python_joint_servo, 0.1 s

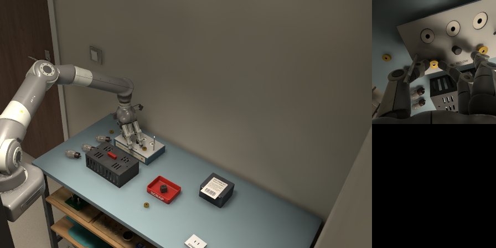R joints -21 71 -54 72 32 76 65, 720 -115 77, -4 -6 -100, -53 -84 7, 18, tips 0 -22 175, 30 95 176, 0 19 177, -30 95 176. Torso joints 873. Base. Camera -629 -861 1272, 77 25 -58, 37 -93 9
arm.servo_j([-0.358, 1.243, -0.947, 1.255, 0.561, 1.323, 1.136])
arm.gripper.move(0.018)
arm.move_thumb(0.000, -0.022, 0.175)
arm.move_index(0.030, 0.095, 0.176)
arm.move_middle(0.000, 0.019, 0.177)
arm.move_ring(-0.030, 0.095, 0.176)
torso.move(0.873)
base.move(0.000, 0.000, 0.000)

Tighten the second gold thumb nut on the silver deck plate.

arm.servo_j([-0.343, 1.206, -0.891, 1.275, 0.528, 1.264, 0.937])
arm.gripper.move(0.020)
arm.move_thumb(0.000, -0.024, 0.175)
arm.move_index(0.030, 0.094, 0.176)
arm.move_middle(0.000, 0.021, 0.177)
arm.move_ring(-0.030, 0.096, 0.176)
